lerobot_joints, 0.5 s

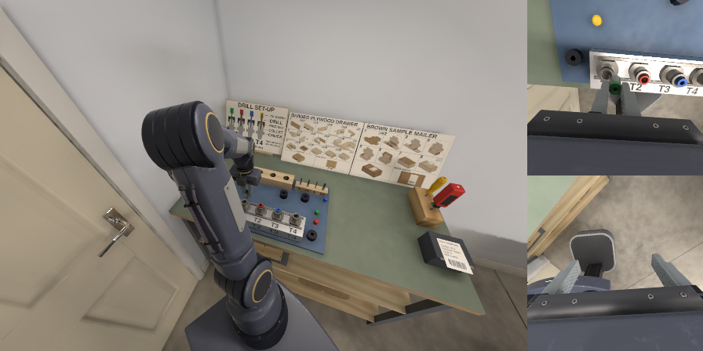R joints 9 4 14 94 -21 85 8, 391 -278 1197, 0 0 -100, 0 -100 0, 110. L joints 18 0 -33 113 -15 52 -8, 244 486 1035, 0 0 -100, 57 -82 1, 18. Torso joints 581. Base. Head 54 45. Camera 19 66 1597, 42 57 -71, 80 -59 0
{"right_j1.pos": 8.5, "right_j2.pos": 3.8, "right_j3.pos": 13.8, "right_j4.pos": 93.7, "right_j5.pos": -20.9, "right_j6.pos": 85.0, "right_j7.pos": 7.6, "right_grip.pos": 100, "left_j1.pos": 18.0, "left_j2.pos": 0.3, "left_j3.pos": -33.0, "left_j4.pos": 112.6, "left_j5.pos": -15.1, "left_j6.pos": 52.4, "left_j7.pos": -8.3, "left_grip.pos": 16, "t1.pos": 581.0, "forward.pos": 0.0, "left.pos": 0.0, "turn_left.pos": 0.0, "pan.pos": 53.5, "tilt.pos": 44.9}

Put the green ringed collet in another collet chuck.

{"right_j1.pos": 8.5, "right_j2.pos": 3.8, "right_j3.pos": 13.8, "right_j4.pos": 93.7, "right_j5.pos": -20.9, "right_j6.pos": 85.0, "right_j7.pos": 7.6, "right_grip.pos": 100, "left_j1.pos": 21.0, "left_j2.pos": 3.3, "left_j3.pos": -35.6, "left_j4.pos": 114.3, "left_j5.pos": -12.4, "left_j6.pos": 46.8, "left_j7.pos": -14.0, "left_grip.pos": 0, "t1.pos": 581.0, "forward.pos": 0.0, "left.pos": 0.0, "turn_left.pos": 0.0, "pan.pos": 53.4, "tilt.pos": 44.9}
